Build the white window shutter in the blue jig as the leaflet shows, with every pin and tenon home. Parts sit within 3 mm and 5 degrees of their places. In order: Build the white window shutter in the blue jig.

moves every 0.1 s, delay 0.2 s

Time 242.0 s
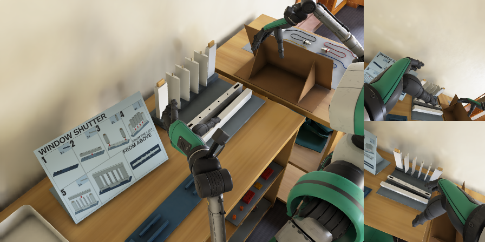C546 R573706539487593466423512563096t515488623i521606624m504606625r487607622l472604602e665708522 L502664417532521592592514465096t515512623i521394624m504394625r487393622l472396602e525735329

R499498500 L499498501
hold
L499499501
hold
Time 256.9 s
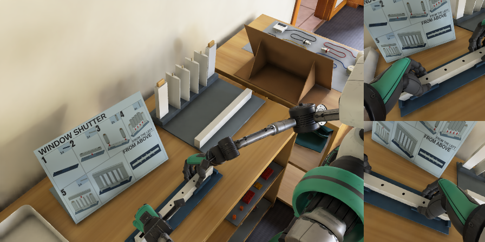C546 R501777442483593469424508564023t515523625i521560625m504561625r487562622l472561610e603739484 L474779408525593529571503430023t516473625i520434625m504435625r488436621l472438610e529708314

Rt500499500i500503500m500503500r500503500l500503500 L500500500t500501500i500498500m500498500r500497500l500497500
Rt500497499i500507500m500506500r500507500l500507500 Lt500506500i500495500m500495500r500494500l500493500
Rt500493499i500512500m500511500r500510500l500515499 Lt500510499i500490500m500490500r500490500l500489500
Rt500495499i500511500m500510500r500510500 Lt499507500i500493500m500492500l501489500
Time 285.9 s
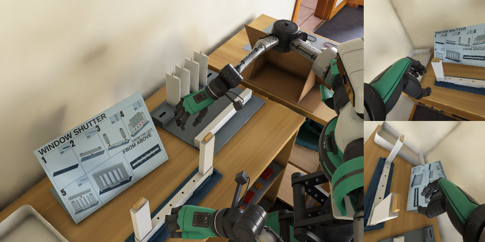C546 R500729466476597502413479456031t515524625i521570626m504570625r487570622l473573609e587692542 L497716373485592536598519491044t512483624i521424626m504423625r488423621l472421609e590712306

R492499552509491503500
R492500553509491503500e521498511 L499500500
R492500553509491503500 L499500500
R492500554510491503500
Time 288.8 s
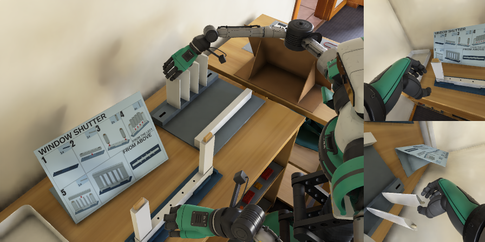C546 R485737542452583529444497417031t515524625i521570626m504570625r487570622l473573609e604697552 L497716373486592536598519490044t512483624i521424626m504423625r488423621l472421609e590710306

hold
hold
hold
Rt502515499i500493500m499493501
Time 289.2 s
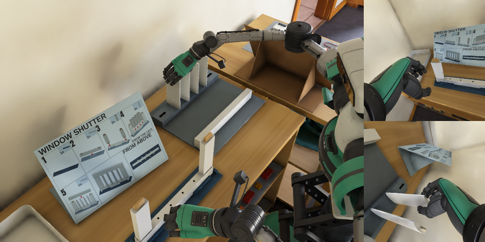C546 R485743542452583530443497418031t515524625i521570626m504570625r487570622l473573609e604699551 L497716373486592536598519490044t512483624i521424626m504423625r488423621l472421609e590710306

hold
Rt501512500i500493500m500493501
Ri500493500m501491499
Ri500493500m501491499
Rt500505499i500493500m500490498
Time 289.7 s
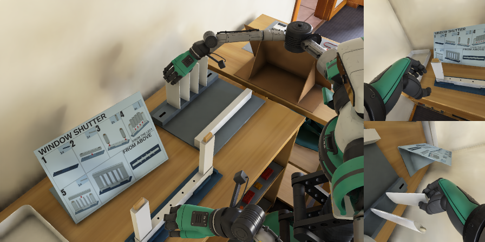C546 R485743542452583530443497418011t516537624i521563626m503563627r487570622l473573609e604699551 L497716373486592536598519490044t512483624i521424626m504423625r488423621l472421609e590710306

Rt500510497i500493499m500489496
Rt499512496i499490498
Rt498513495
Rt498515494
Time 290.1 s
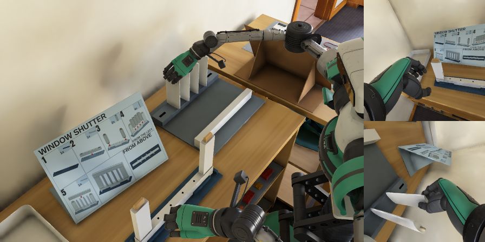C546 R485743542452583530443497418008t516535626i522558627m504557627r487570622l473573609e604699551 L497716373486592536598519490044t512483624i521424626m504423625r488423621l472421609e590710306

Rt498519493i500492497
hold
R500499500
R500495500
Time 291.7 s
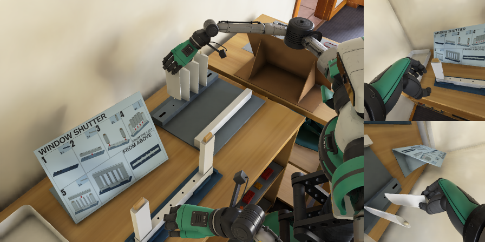C546 R485731542452583530444497417007t515535625i522557627m503557627r487570622l473573609e604695552 L497716373486592536598519490044t512483624i521424626m504423625r488423621l472421609e590710306

R506495449500495501500
R506495446499494501500e497495499
R506495445499493500500
R506495445499493500500
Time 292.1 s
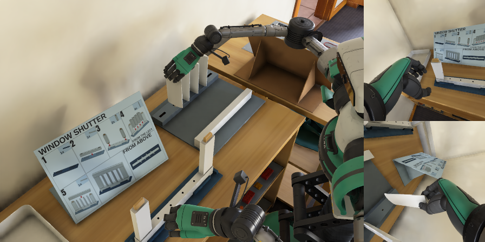C546 R487729525450582527449497414007t514535625i522557627m503557627r487570622l473573609e604695552 L497716373486592536598519490044t512483624i521424626m504423625r488423621l472421609e590710306

R506495445499494500500
R505496445500494500500
R504496445500494500500e482495491
R502496444499493500500e480494489
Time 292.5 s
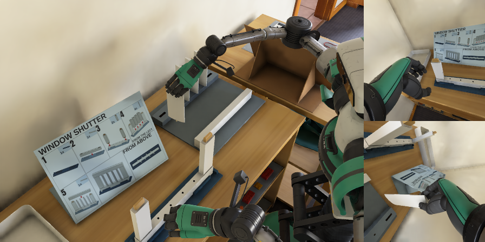C546 R490728505448582521456496410007t514535625i522557627m503557627r487570622l473573609e600693550 L497716373486592536598519490044t512483624i521424626m504423625r488423621l472421609e590710306

R501497444499493500500e477495486
R499498445499493501500e473497482
R497500445499493501500e471498479
R494500446500493500500
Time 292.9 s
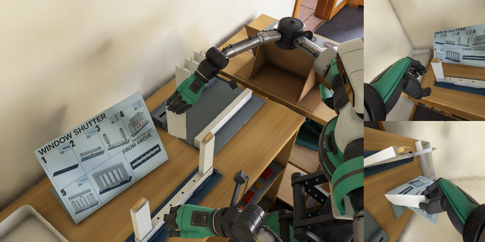C546 R491726479446583515466495406007t514535625i522557627m503557627r487570622l473573609e591691545 L497716373485592536598519490044t512483624i521424626m504423625r488423621l472421609e590710306

R491500446500493500500
R490501446499493501500
R490502446499493501500e472500467
R489502447499493501500e473499464
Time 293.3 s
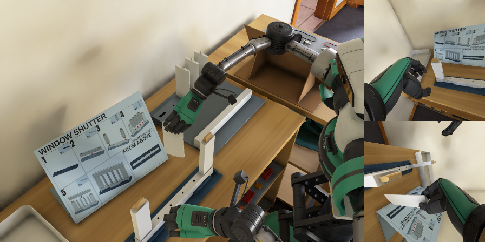C546 R489726456445583509476495403007t514535625i522557627m503557627r487570622l473573609e579691536 L497716373486592536598519490044t512483624i521424626m504423625r488423621l472421609e590711306

R489503446499493501500e475500462
R489505446499493501500e477503461
R489504447499493501500
R489505449500494501500
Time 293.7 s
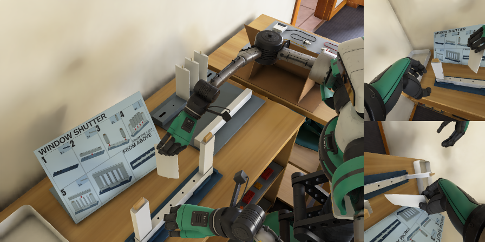C546 R485728433444583503485493401007t514535625i522557627m503557627r487570622l473573609e567691521 L497716373486592536598519490044t512483624i521424626m504423625r488423621l472421609e590710306

R491505451499494501500
R493506458499494501500
R494505468499496501500
R496502483500498501500
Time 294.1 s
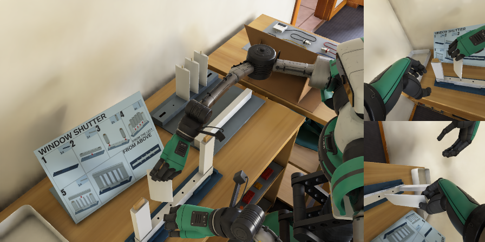C546 R481730411444583497494493400007t514535625i522557627m503557627r487570622l473573609e559693503 L496716373486592536598519490044t512483624i521424626m504423625r488423621l472421609e590710306

hold
hold
R500500501
hold
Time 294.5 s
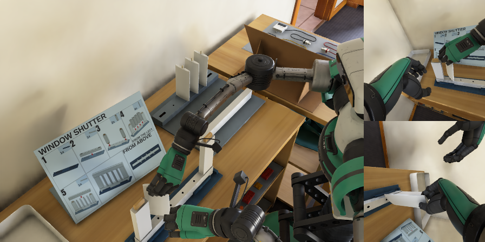C546 R479731402443582495498492400007t514535625i522557627m503557627r487570622l473573609e558695495 L496716373486592536598519490044t512483624i521424626m504423625r488423621l472421609e590711306

R499503501499500500500
R498506503498500501500e501502504
R499509503
R500508501
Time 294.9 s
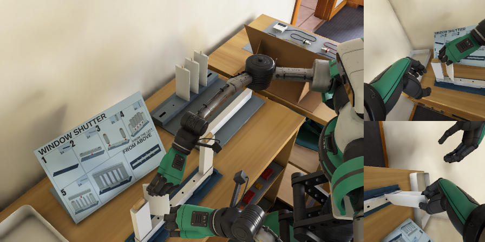C546 R479732402443582494498492400007t514535625i522557627m503557627r487570622l473573609e558695495 L497716373486592536598519490044t512483624i521424626m504423625r488423621l472421609e590711306

R501509500
R500509500
R500510500
R500511501t499506499
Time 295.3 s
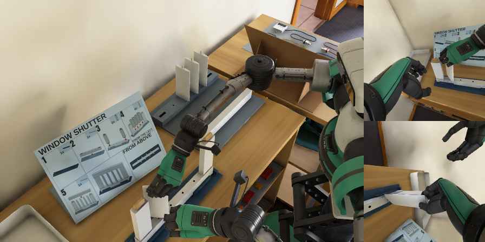C546 R479735403442581493498490400007t514535625i522557627m503557627r487570622l473573609e558697496 L497716373486592536598519490044t512483624i521424626m504423625r488423621l472421609e590710306

R500508501t502510498
Rt504515497
R500502500t506523494
Rt507527491
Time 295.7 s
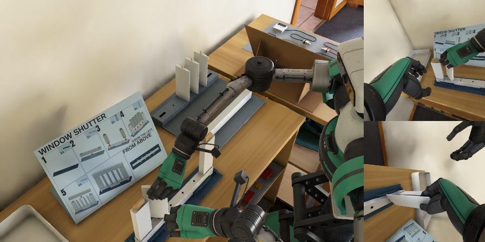C546 R479738403442581493498490401007t510532625i522555626m503555626r487570622l473573609e558698496 L497716373486592536598519490044t512483624i521424626m504423625r488423621l472421609e590710306

R500501500t507527491
R500497500
R500492500
R500489500
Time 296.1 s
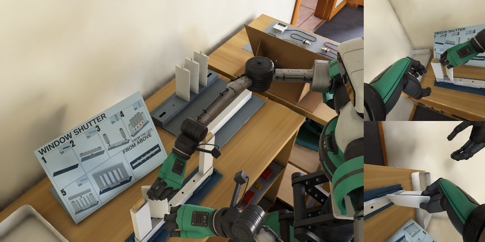C546 R479738403442581493498490400006t512536625i522557627m503557627r487570622l473573609e558698496 L497716373485592536598519490044t512483624i521424626m504423625r488423621l472421609e590710306

R500489500
R500493501
hold
hold
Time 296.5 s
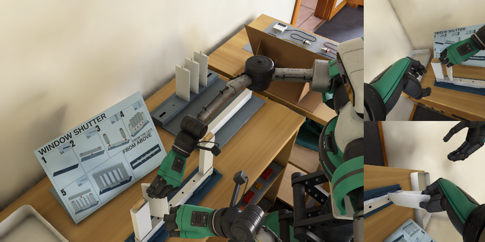C546 R479735403443582493498490400007t513537625i522559627m503558627r487570622l473573609e558697496 L497716373486592536598519490044t512483624i521424626m504423625r488423621l472421609e590710306

hold
R502501500500495501500
R504502501501490502500
R503502502501492501500
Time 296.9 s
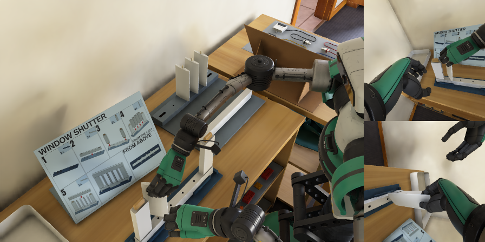C546 R478734403443582493498490400007t513537625i522559627m503558627r487570622l473573609e558697496 L497716373486592536598519490044t512483624i521424626m504423625r488423621l472421609e590710306

hold
hold
hold
R501502500500499501500
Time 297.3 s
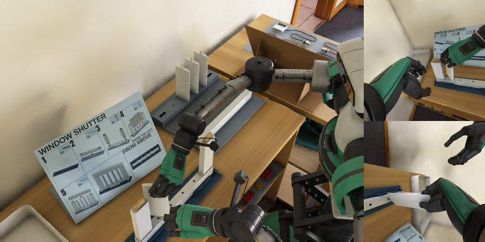C546 R479735404442581488508491401007t513537625i522559627m503558627r487570622l473573609e558699497 L497716373486592536598519490044t512483624i521424626m504423625r488423621l472421609e590710306

R501505501
R501507501
R500507500
R500508500
R501509500
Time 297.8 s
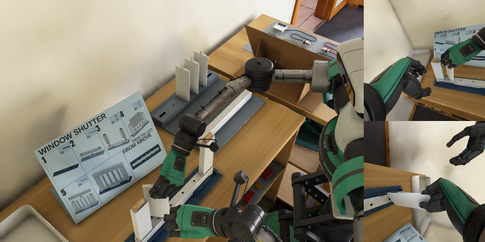C546 R479736404441580488508491401007t513537625i522559627m503558627r487570622l473573609e558700497 L497716373486592536598519490044t512483624i521424626m504423625r488423621l472421609e590710306

R501509500e500500501
R500507500e499500499
R500504500
hold
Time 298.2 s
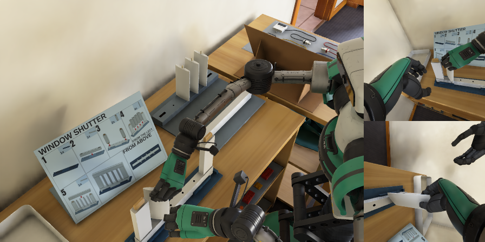C546 R480740404441580488508491401007t513537625i522559627m503558627r487570622l473573609e558701497 L497716373486592536598519490044t512483624i521424626m504423625r488423621l472421609e590710306

hold
hold
Rt499491500i500503500m500507500
Rt500489498i500507500m500507499
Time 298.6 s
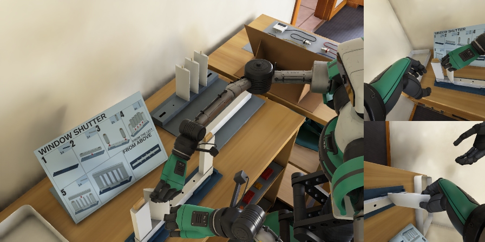C546 R480741403441580488508491401006t513537625i522559627m503558627r487570622l473573609e558702497 L497716373486592536598519490044t512483624i521424626m504423625r488423621l472421609e590710306

Rt501491498i499507500m501507499
Rt499488499i499506500m500506500
R500499500t499496500i499502499m500503499
Rt499500500i500501499
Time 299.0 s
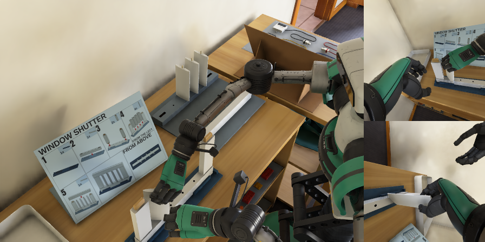C546 R480742404441580488508491401023t513528624i522566627m504565626r487570622l473573609e558702497 L497716373486592536598519490044t512483624i521424626m504423625r488423621l472421609e590710306

Rt500503500
Ri500500499
hold
Rt500501500
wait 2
Rt501513500i500493500m500493501
hold
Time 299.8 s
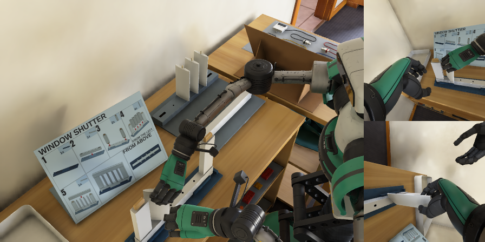C546 R479742403441580488508491401025t513527624i521567625m504567625r487570622l473573609e558702497 L497716373486592536598519490044t512483624i521424626m504423625r488423621l472421609e590710306

Ri500493500m500492500
Rt500504500i500493500m500492499
Rt500506499m501490498
Rt501511498i500493499m501490498
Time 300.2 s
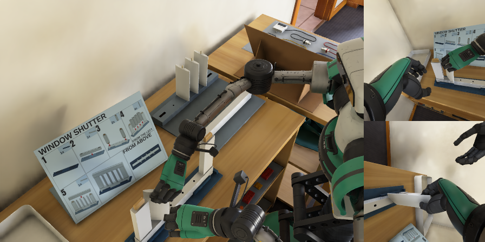C546 R479741403441580488508491401009t513536625i521561626m504561627r487570622l473573609e558702497 L497716373486592536598519490044t512483624i521424626m504423625r488423621l472421609e590710306

Rt502516496i499492499m501489497
Rt503521493i499492498m501487494
Rm501486493
hold
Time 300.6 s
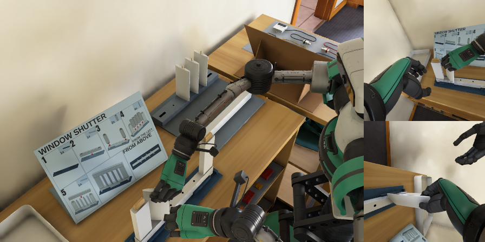C546 R480741403441580488508491401007t513535626i522558627m504557628r487570622l473573609e558702497 L497716373486592536598519490044t512483624i521424626m504423625r488423621l472421609e590710306

hold
R500501499501504500500
R500501498501507500500
R500501498501506500500
R500501500
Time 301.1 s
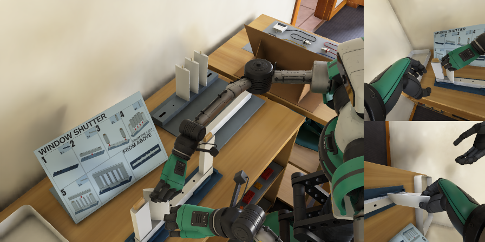C546 R480741403441580489507492401006t514536626i521558627m505557628r487570622l473573609e558701497 L497716373486592536598519490044t512483624i521424626m504423625r488423621l472421609e590710306

hold
hold
Rt498491500i500506501m500505500
Rt498488498i500507500m500507499
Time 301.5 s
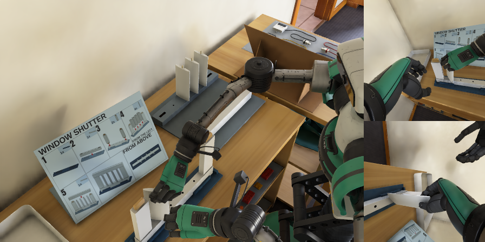C546 R480741403441580493502492400006t514536626i521558627m505557628r487570622l473573609e558699497 L497716373486592536598519490044t512483624i521424626m504423625r488423621l472421609e590710306

Rt499490498i499507500m501507499
Rt499488498i500506500m500508499
Rt499497500i500503499m499505500
Rt499502500i500502499
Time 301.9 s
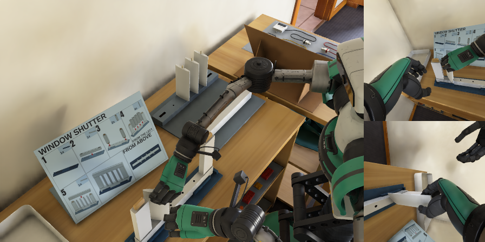C546 R480742403441580493502493400024t512525624i521565627m506564626r487570622l473573609e558700497 L497716373486592536598519490044t512483624i521424626m504423625r488423621l472421609e590710306

Rt500505501m499500500
Ri500500499m499500499
Rt500502500i500500499
hold
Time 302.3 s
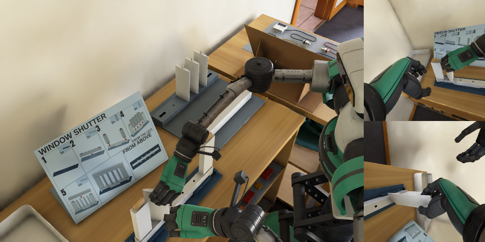C546 R480742403441580493502492400027t512525624i521567626m504568626r487570622l473573609e558700497 L497716373486592536598519490044t512483624i521424626m504423625r488423621l472421609e590710306

hold
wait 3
R500497500
R500485500
R500471500
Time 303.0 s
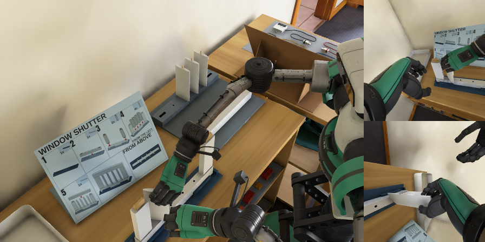C546 R480742403441580493502492400025t512527624i521567625m504567625r487570622l473573609e558700497 L497716373486592536598519490044t512483624i521424626m504423625r488423621l472421609e590710306

R501461502
R501459505500501500500e501478504
R502464513500503499500
R502472523500505498500
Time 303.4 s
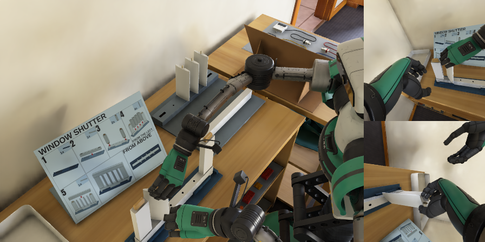C546 R480732403441580493502493400025t512527624i521567625m504567625r487570622l473573609e558696497 L497716373486592536598519490044t512483624i521424626m504423625r488423621l472421609e590710306

R503483537499506498500
R504492547499506498500
R505499554500506498500e515499541
R506502556500506498500e518500541
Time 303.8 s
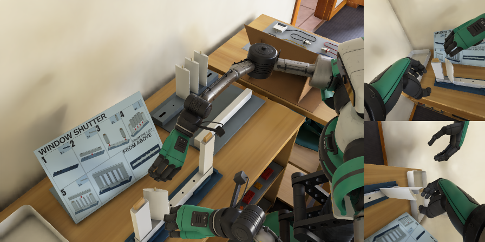C546 R481720413442581496496492400025t512527624i521567625m504568625r487570622l473573609e560689504 L497716373486592537598519490044t512483624i521424626m504423625r488423621l472421609e590710306

R506504556500506498500e520501539
R506504556500506497500e522502536
R506503556500506497500
R506503556500506497500
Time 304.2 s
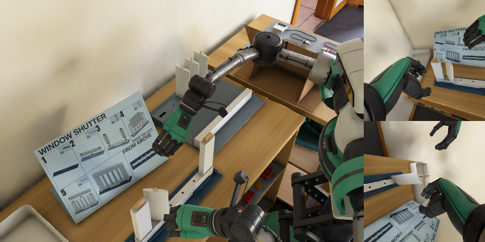C546 R483721435443582501487492401025t512527624i521567625m504568625r487570622l473573609e568689521 L497716373486592536598519490044t512483624i521424626m504423625r488423621l472421609e590711306

R506504556500506498500
R505504557500507498500e525502526
R506503556500507497500
R506502556500506497500
